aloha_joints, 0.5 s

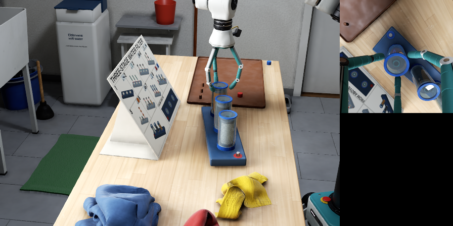R joints 121 24 -116 83 -65 79 137, 580 -39 965, 0 1 -100, -7 100 1, 61, tips 0 -37 199, 34 15 200, -30 21 199. Torso joints 280. Base. Camera 1021 1439 1642, -16 -88 -46, -98 18 0
[2.111, 0.424, -2.026, 1.446, -1.130, 1.379, 2.390, 0.35, 0.000, -0.037, 0.199, 0.034, 0.015, 0.200, -0.030, 0.021, 0.199, 0.280, 0.000, 0.000, 0.000]

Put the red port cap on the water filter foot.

[2.199, 0.594, -2.029, 1.624, -1.137, 1.417, 2.329, 0.38, 0.000, -0.040, 0.200, 0.035, 0.020, 0.200, -0.034, 0.021, 0.199, 0.281, 0.000, 0.000, 0.000]
